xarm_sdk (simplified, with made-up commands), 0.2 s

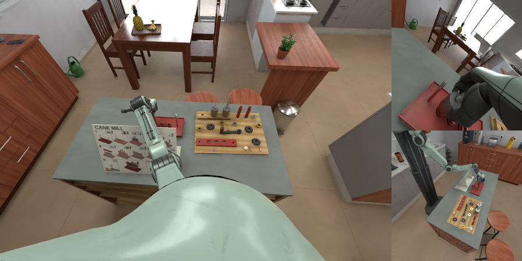R 678 412 129, 0 0 -100, 98 20 0, 39, tips 21 27 149, 31 85 150, 8 84 150, -14 51 68. Base. Head 11 56. Camera 102 15 910, 55 11 -83, 19 -98 0
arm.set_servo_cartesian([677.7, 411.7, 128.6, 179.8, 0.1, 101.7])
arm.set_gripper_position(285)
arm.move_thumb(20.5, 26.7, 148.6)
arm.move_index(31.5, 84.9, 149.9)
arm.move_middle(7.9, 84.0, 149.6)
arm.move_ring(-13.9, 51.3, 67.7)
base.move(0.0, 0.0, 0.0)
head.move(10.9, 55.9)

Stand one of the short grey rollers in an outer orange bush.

arm.set_servo_cartesian([677.3, 409.2, 130.9, 180.0, 0.1, 101.9])
arm.set_gripper_position(177)
arm.move_thumb(24.3, 65.8, 135.0)
arm.move_index(28.6, 63.2, 143.7)
arm.move_middle(7.3, 66.1, 143.1)
arm.move_ring(-13.8, 50.5, 68.1)
base.move(0.2, 0.0, 0.0)
